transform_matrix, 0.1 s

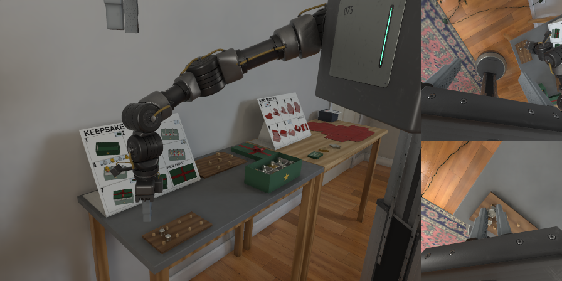R 590 -157 78, 1 0 -100, 3 -100 0, 16. L 570 118 573, 1 0 -100, 0 -100 0, 110. Base. Camera 484 586 546, -9 -95 -31, -100 9 3
right matrix: 1.000 0.029 0.011 0.590 0.029 -1.000 0.000 -0.157 0.011 0.000 -1.000 0.078; gripper: 0.016
left matrix: 1.000 -0.002 0.006 0.570 -0.002 -1.000 -0.001 0.118 0.006 0.001 -1.000 0.573; gripper: 0.110
base: 0.000 0.000 0.000

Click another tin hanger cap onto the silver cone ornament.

right matrix: 1.000 -0.011 -0.002 0.574 -0.011 -1.000 0.002 -0.170 -0.002 -0.002 -1.000 0.127; gripper: 0.000
left matrix: 1.000 -0.002 0.007 0.570 -0.002 -1.000 0.001 0.118 0.007 -0.001 -1.000 0.574
